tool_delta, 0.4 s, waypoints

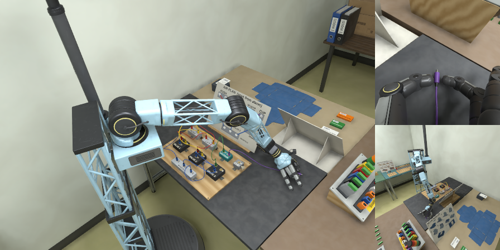R 521 1383 1054, 68 64 -36, -36 -14 -92, 16, tips 0 -20 158, 30 123 158, 0 19 160, -30 125 157. Camera 1393, -7 66 75, 99 11 0

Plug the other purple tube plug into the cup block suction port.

R499501499500501500494t500504500i500501500m500495500r500500500
